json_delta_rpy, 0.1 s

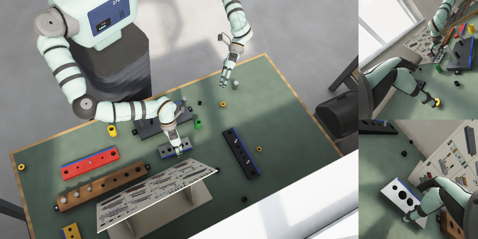R 576 -93 38, 0 0 -100, 93 -36 0, 73, tips 13 -4 105, 20 82 106, 6 82 106. L 515 232 163, 9 -36 -93, -55 76 -35, 81, tips 13 10 103, 18 -89 104, 3 -90 105. Base. Camera 896 -439 1229, -30 33 -89, 68 73 4

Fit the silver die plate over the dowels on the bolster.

{"right": {"position": {"x": 0.1, "y": -1.0, "z": -6.6}}}
